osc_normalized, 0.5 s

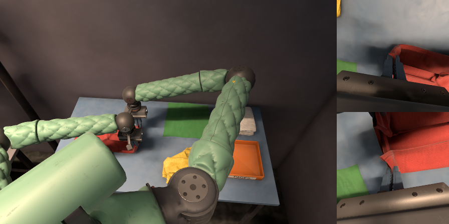R 654 -248 65, -15 -2 -99, 47 88 -9, 4. L 548 -191 65, 4 -12 -99, 48 87 -9, 4. Base. Camera -107 -104 1097, 58 -24 -77, -40 -92 -1

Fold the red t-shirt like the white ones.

[0.143, 0.258, 0.283, -0.125, 0.079, 0.014, 1.00, 0.150, 0.260, 0.284, -0.133, 0.067, -0.001, 1.00, 0.000, 0.000, 0.000]
